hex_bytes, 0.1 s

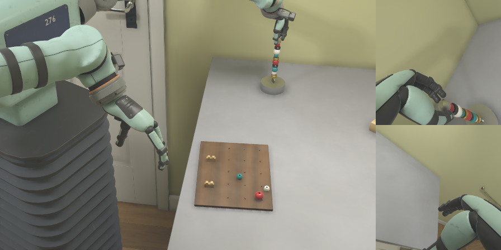R -81 566 683, 0 100 0, 84 0 -55, 81, tips 13 -10 103, 18 89 104, 3 90 105. L 284 693 1386, 0 100 -1, -50 -1 -86, 22, tips 13 -22 104, 20 -56 105, 6 -57 105. Base. Camera 875, 0 60 80, 100 0 0

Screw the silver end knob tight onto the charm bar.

8008008008008008000008008008008008008008008008008028027FB80C7FF6DFB88800800800800800800800800800800800800
